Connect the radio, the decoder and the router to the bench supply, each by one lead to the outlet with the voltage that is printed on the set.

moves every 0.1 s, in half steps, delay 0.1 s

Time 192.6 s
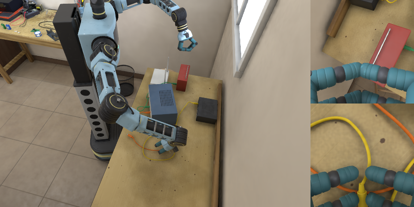C550 R515735375478593531586503552011t519486609i519513609m481513608r481487609e460647367 L555682505535585461407529480000t519503608i519494609m481495607r481504607e488631587

hold
Rm500502501r500498501
hold
hold
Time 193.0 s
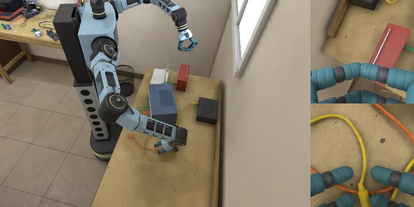C550 R515735375478593531586503552018t519483609i519517609m481517609r481483609e460647367 L555682505535585461407529480000t519503608i519494609m481495607r481504607e488631587

hold
R494498504488498491500
R492498510477496482500
R488498513467494476500
R488500513464492472500
R488504513464492472500
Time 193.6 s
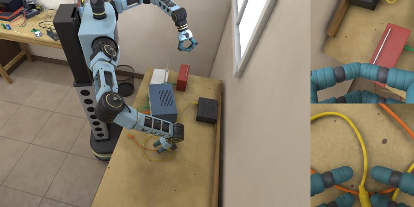C550 R514736375486597518585502553018t519483609i519517609m481517609r481483609e454642365 L555682505535585461406529480000t519503608i519494609m481495607r481504607e488631587

R491506512467492474500
R494510510478494480500
R495510507
R497508503
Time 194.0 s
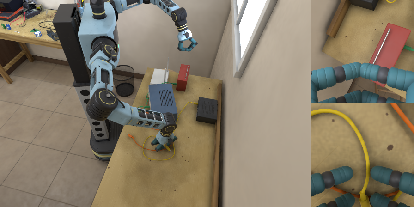C550 R513737377499600501582500557018t519483609i519517609m481517609r481483609e451639365 L555682505535585461407529480000t519503608i519494609m481495607r481504607e488631587

hold
hold
hold
Rt500505500i500495500m500495500r500505500
hold
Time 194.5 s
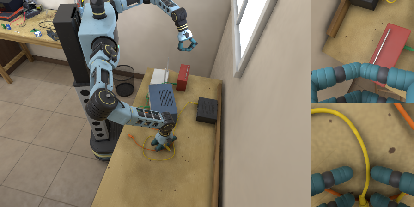C550 R513738377500600501582500557016t519484609i519516609m481516609r481484609e451639365 L555682505535585461407529480000t519503608i519494609m481495607r481504607e488631587

R497500503t500505500i500495500r500505500
Rt500505500i500495500m500495500r500505500
Rt500505500i500495500m500496500r500505500
R499498502t500505500i500495500m500495500r500499500
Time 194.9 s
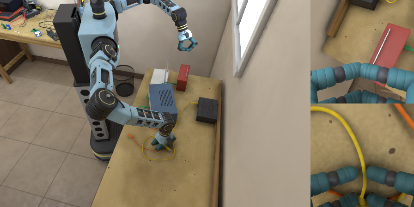C550 R513738377500600501582500557003t519491609i519510609m481511609r481490609e451639365 L555682505535585461407529480000t519503608i519494609m481495607r481504607e488631587

Rt500505500i500495500m500501500r500498500
Rt500505500i500495500
Rt500506499i500496499
Rt500502498i500497497m500497499r500503499
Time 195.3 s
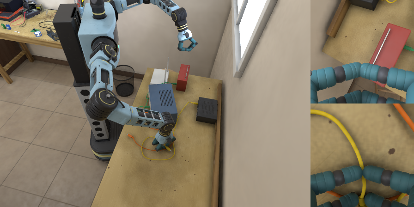C550 R513738377500600501582500557000t519494611i519508611m481511609r481488609e451639365 L555682505535585461407529480000t519503608i519494609m481495607r481504607e488631587

Rt500503496i500494495m500494497r500506497
Ri500494496m500494498r500505498
hold
Rt500503498i500495497
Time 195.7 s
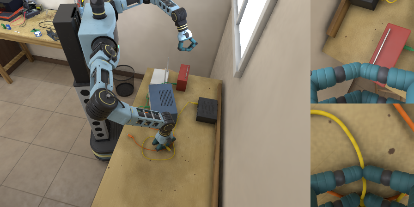C550 R513738377500600501582500557000t519494610i519508610m481509609r481490609e451639365 L555682505535585461407529480000t519503608i519494609m481495607r481504607e488631587

hold
hold
R497494501i500496497m500497499r500503498
R497486501
R497470501
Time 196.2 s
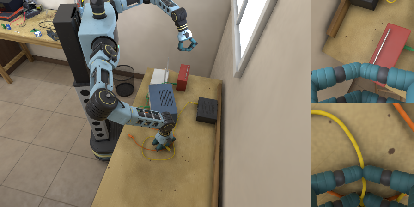C550 R513738377500600501582500557000t519494610i519508610m481509609r481489609e451639365 L555682505535585461407529480000t519503608i519494609m481495607r481504607e488631587

R497460501
R497464501
R499478502
hold
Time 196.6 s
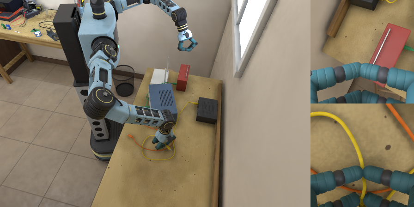C550 R513733377500600501582500557000t519494610i519508610m481509609r481489609e449636364 L554682505535585461407529480000t519503608i519494609m481495607r481504607e488631587

hold
Rm500498498
hold
R494492504501496498500
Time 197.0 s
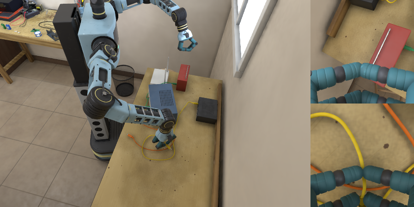C550 R513732377500600501582500557000t519494610i519508610m481509609r481489609e449636364 L555682505535585461407529480000t519503608i519494609m481495607r481504607e488631587

R486482509503490497500
R477472514504482495500
R467464517507476492500
R464462520508470490500r500502499
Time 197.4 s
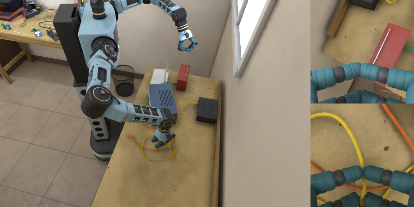C550 R511730378502600502579497562000t519494610i519508610m481509609r481490609e445633364 L555682505535585461406529480000t519503608i519494609m481495607r481504607e488631587

R461462521510468491500
R461466523511466489500
R461470523511466489500
R459474522510464487500
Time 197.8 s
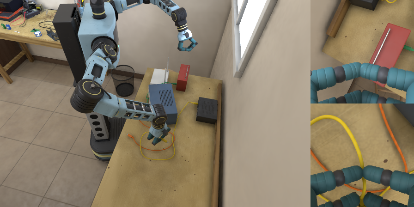C550 R505724381507599508566490574000t519494610i519508610m481509609r481489609e438626365 L555682505535585461407529480000t519503608i519494609m481495607r481504607e488631587

R458476524510464487500e454472512
R458478524510464487500e452476513
R460480525508466486500
R461480523508466486500
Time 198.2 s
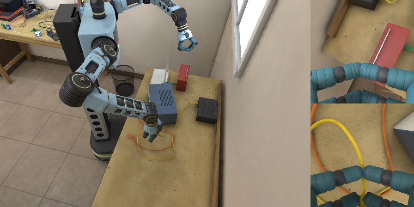C550 R498720386512598516546480586000t519494610i519508610m481509609r481489609e430621368 L554682505535585461406529480000t519503608i519494609m481495607r481504607e488631587

R461480523508466486500
R464482520508468486500
R469484518505474487500
R480488513504482491500
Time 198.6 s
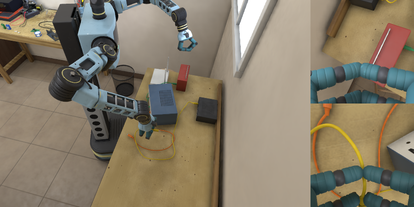C550 R493717389517596522528474592000t519494610i519508610m481509609r481489609e423618370 L555682505535585461406529480000t519503608i519494609m481495607r481504607e488631587

hold
R493496506
hold
hold
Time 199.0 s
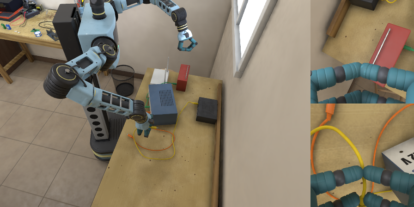C550 R491716390518596523524473593000t519494610i519508610m481509609r481489609e421617371 L555682505535585461407529480000t519503608i519494609m481495607r481504607e488631587

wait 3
R499500502
R503500503500498500500 B499500498
R508500507 B498500496
R513498510500496500500 B497499493
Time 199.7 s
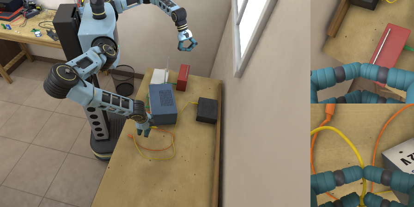C550 R491716390518596523524473593000t519494610i519508610m481509609r481489609e421617371 L555682505535585461406529480000t519503608i519494609m481495607r481504607e488631586

R518498514500496500500 B497499491
R526498517500494500500 B496499489
R530498521500494500500 B495499487
R537498526499492497500 B494499485
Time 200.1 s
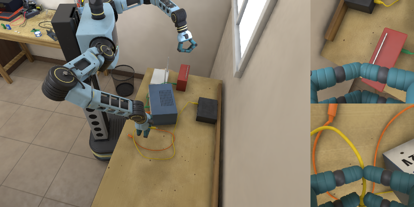C550 R491716389517596523524473593000t519494610i519508610m481509609r481489609e419619368 L553682501534585460406529482000t519503608i519494609m481495607r481504607e490631584

R541498527499492497500 B494499483
R546498529499492497500 B493499482
R549498533500490500500 B492499480
R555498535500490500500 B492499479
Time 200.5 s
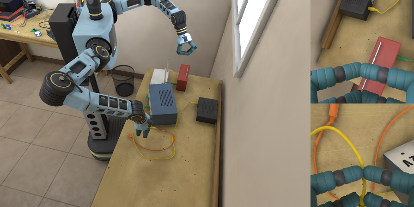C550 R490716389518596523524473593000t519494610i519508610m481509609r481489609e416623365 L551682494532585459405529487000t519503608i519494609m481495607r481504607e492631579

R556498538500488500500 B492499477
R560498539501488498500 B491498476
R562498540501488498500 B491498476
R563498541501488498500 B491498476
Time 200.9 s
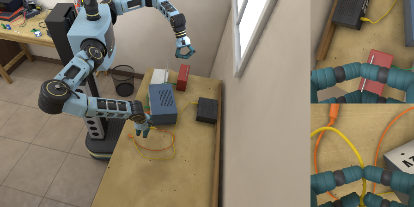C550 R490716389518596523524473593000t519494610i519508610m481509609r481489609e413629361 L547682483529585457404529494000t519503608i519494609m481495607r481504607e494631573

R565498541498488499500 B490499475
R566498544498488499500 B490499474
R565498543499488497500i500496498 B490498474
R565498543501488498500 B491498475
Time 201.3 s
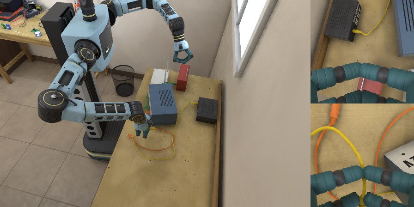C550 R490716389518596523525473593000t519494610i519508610m481509609r481489609e410638358 L543682474526585455404529500000t519503608i519494609m481495607r481504607e496631567

R563498541501488498500 B491498476
R562498540500488500500 B491499477
R560498539498490499500 B491499477
R556498538498490499500 B492499478
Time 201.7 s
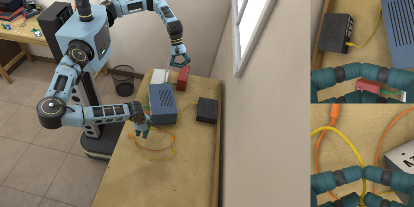C550 R490717389518596524525473593000t519494610i519508610m481509609r481489609e408646358 L538682464523585453405529507000t519503608i519494609m481495607r481504607e497631561

R552498536499490497500e560530507 B493498480
R549498533501490498500e557526508 B493498482
R546498529501492498500e553522508 B493499483
R539498526500492500500e548522509 B494499484
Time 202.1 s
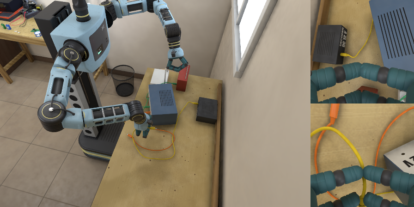C550 R490717389518596524525472593000t519494610i519508610m481509609r481489609e407650358 L533682456520585452405529513000t519503608i519494609m481495607r481504607e498631555

R535498525498494499500e542520508 B495499486
R530498521498494499500e538512507 B496499489
R526498517e530510506 B497500491
R520498515501496498500 B497500493
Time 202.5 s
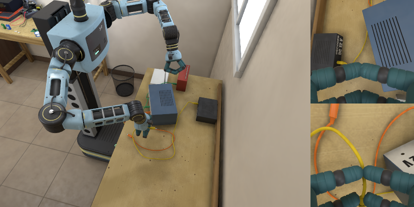C550 R490716389518596523525473593000t519494610i519508610m481509609r481489609e407653359 L530682452518585451406529516000t519503608i519494609m481495607r481504607e499631552

R513498512 B498500495
R506498507
hold
hold
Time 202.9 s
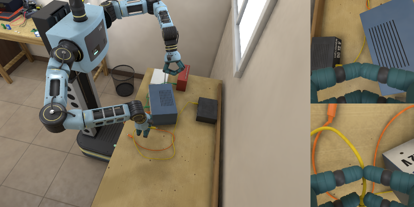C550 R491716390518595524524472593000t519494610i519508610m481509609r481489609e407653360 L529682450518585451406529517000t519503608i519494609m481495607r481504607e499631551

hold
hold
hold
R483504517502496501500 L495508485499496504500
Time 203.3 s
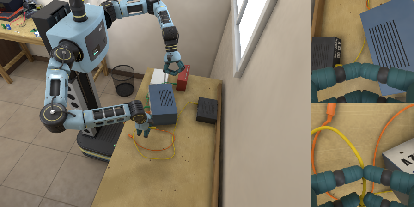C550 R491716390518595524524472593000t519494610i519508610m481509609r481489609e407653360 L529682450518585451406529517000t519503608i519494609m481495607r481504607e499631551

R467512530503494499500 L495520464497490507500
R447520546504490500500 L492536434495480513500
R437526555506488500500 L489546409491474516500
R439532562509486499500 L486556391490468520500
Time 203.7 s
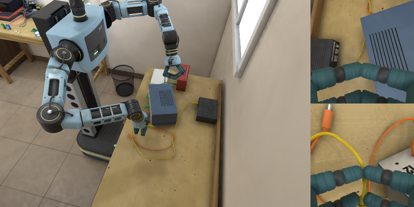C550 R483720397517595527519470593000t519494610i519508610m481509609r481489609e403653359 L528688440516585450403522506000t519503608i519494609m481495607r481504607e500633543

R442536565509484499500 L486564380489466522500e496538382
R454540568509484499500 L485568376489464522500e484538373
R464542568507486499500 L486568378489464522500
R481544563506488500500 L486564395490468520500
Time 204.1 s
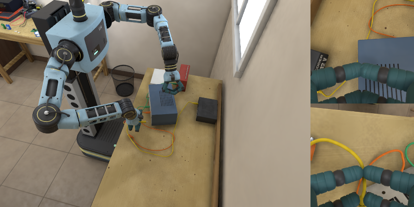C550 R476726406516593532512466593000t519494610i519508610m481509609r481489609e400654359 L526698422515585449401511489000t519503608i519494609m481495607r481504607e498640523

R495540556504490500500 L489558416491474516500
R510534545 L490552444493482508500
R522526532 L494546467494490504500
R520516521 L495534485
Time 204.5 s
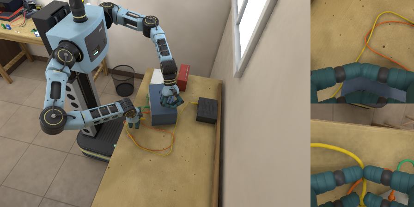C550 R477732413514593534508464593000t519494610i519508610m481509609r481489609e404659361 L525707410515584448403503477000t519503608i519494609m481495607r481504607e494646511

L498524495
L499516502
L499514504
R499498502 L499514504
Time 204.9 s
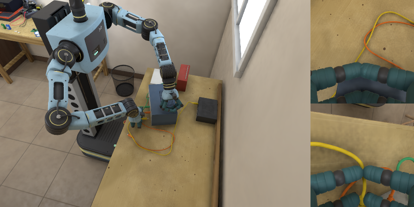C550 R478733415514593534508464593000t519494610i519508610m481509609r481489609e406660361 L525710409515584447403503477000t519503608i519494609m481495607r481504607e493649510

L499518504
L499520504m500515487
hold
L499518504r500486488
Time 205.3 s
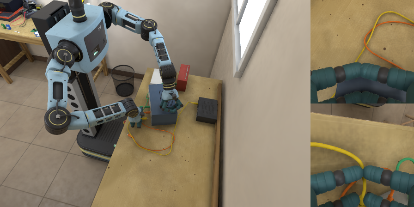C550 R478733415514593534508464593000t519494610i519508610m481509609r481489609e406660361 L525710409515584448403503477000t519503608i519494609m481495605r481504605e492649509

hold
Lm500515489r500486489
hold
R504498501
R508496501501500503500
R513496501500500504500
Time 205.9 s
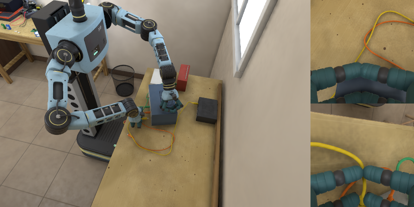C550 R479733415514593534508464593000t519494610i519508610m481509609r481489609e406661362 L525710409515584448403503477000t519503608i519494609m481495605r481504605e492649509

R516494502500500506500
R516496502
R514498503
R512502503
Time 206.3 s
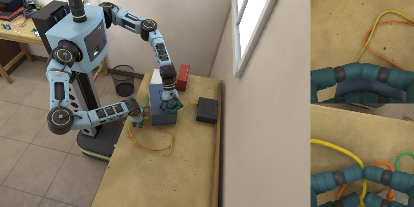C550 R481732415512593535509464593000t519494610i519508610m481509609r481489609e409662362 L525710409515584448403503477000t519503608i519494609m481495605r481504605e492649509

R511504504
R509504504
R508502501
R508500501
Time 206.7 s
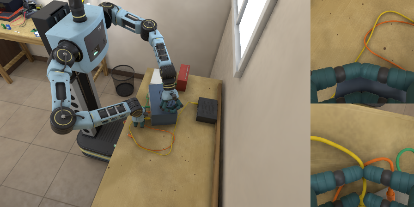C550 R483733415511593535509464593000t519494610i519508610m481509609r481489609e411662363 L525710409515584448403503477000t519503608i519494609m481495605r481504605e492649509

R508498501
hold
hold
R506498502
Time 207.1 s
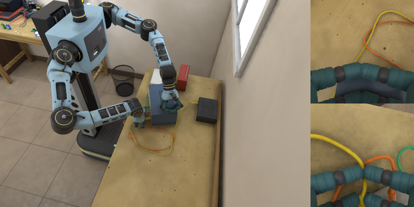C550 R483733415512593535509464593000t519494610i519508610m481509609r481489609e411663363 L525710409515584448403503477000t519503608i519494609m481495605r481504605e492649509

hold
hold
R506498502t500504497i500494496m500496498r500505497 Lt500490492i500516485m500513492r500488492
R507498503t500506495i500490493m500492495r500508494 L496516505t500492493i500515487m500511493r500490493
R510498502t500507494i500489491m500491493r500510493 L494516504t500492494i500513489m500510495r500491495
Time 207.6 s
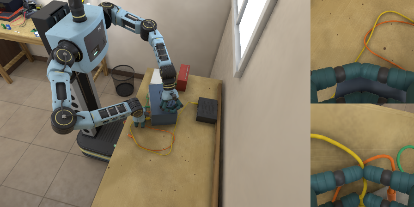C550 R483733415512593534509464593000t519494610i519507610m481508608r481490609e411663363 L525710409515584448403503477000t519503608i519494609m481495605r481504605e492649509

R514498503 Lt500493495i500513490m500509496r500492496
R516498502 L494516504i500512490m500509496r500493496
R516498502m500492494 Lt500493495i500511490m500508496
R514498502 L495516502t500494495i500511491m500508497r500493497
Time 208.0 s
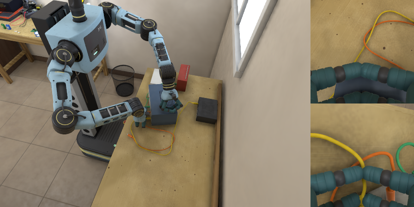C550 R485733415511593535509464593000t519494609i519507609m481507608r481490609e412663363 L525710409515584448403503477000t519504608i519494610m481494605r481504605e492649509

L495516502r500494497
hold
Lm500508497
Lt500494496i500511492
hold
Li500510492r500494498
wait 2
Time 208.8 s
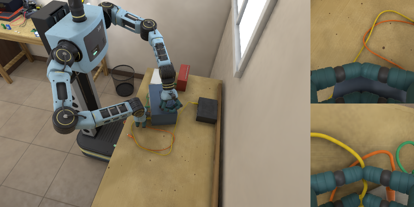C550 R485733415512593535509464593000t519494609i519507609m481507608r481490609e412663364 L524710409515584448403503477000t519504609i519494610m481494605r481504605e492649509

R504498500
R500498500
R496498500
R491498501
hold
Rt500506496i500491494m500493496r500508495
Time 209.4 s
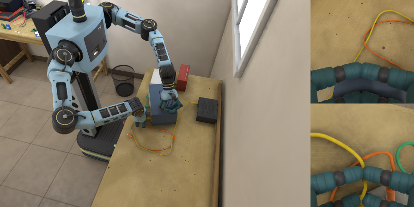C550 R484732415512593534509464593000t519494609i519507609m481508608r481490609e411663363 L524710409515584448403503477000t519504609i519494610m481494605r481504605e493649509

R496500500i500490493m500492495r500508494 Lm500507498
Rt500507495m500491494r500509493 Lr500494498
hold
hold
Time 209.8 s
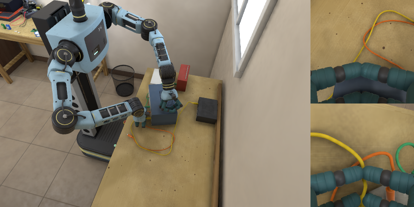C550 R484732415512593535509464593000t519494609i519507609m481508608r481490609e411663363 L524710409515584448403503476000t519504609i519494610m481494605r481504605e493649509

R497500501t500505495i500491493m500493494r500507494 Lt500491493i500515487m500512494r500490494
Rt500498498i500499496m500500497r500501497 Lt500488490i500518482m500515490r500486490
Rt500491500i500507499m500507500r500495500 Lt500488489i500519481m500516489r500486489
R497500501t500489501i500511501m500509501r500492501
Rt500490501i500511501m500509501r500492501 Lt500489490
